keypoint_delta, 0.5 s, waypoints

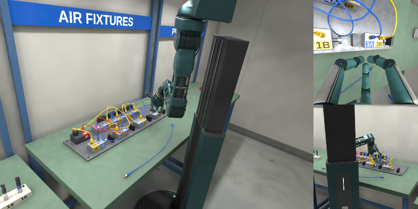R 73 613 1252, 7 88 48, 88 -28 39, 9, tips 0 -13 152, 11 6 152, -11 6 152. Base. Camera 730, 5 41 91, 99 -12 0

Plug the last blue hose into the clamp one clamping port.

R573495444488476542517462545t500492500i507504500m493504500 B500500500
